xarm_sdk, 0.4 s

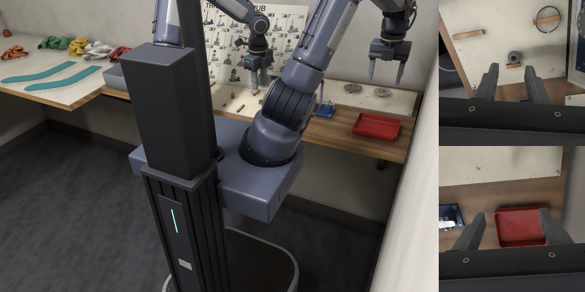R 474 -368 980, 0 0 -100, 0 -100 0, 72. L 394 41 929, 0 0 -100, 97 -26 0, 34. Base. Camera -661 -476 1501, 67 46 -58, 51 -86 -9
right.set_servo_cartesian([474.2, -368.0, 979.7, -179.9, 0.0, 0.0])
right.set_gripper_position(555)
left.set_servo_cartesian([394.2, 41.2, 928.8, -179.8, -0.2, 74.9])
left.set_gripper_position(267)
base.move(0.0, 0.0, 0.0)

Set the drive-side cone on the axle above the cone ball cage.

right.set_servo_cartesian([474.1, -368.2, 979.6, -179.8, 0.0, 0.0])
left.set_servo_cartesian([397.5, 33.6, 893.9, -180.0, -0.1, 74.9])
base.move(0.1, 0.0, 0.0)
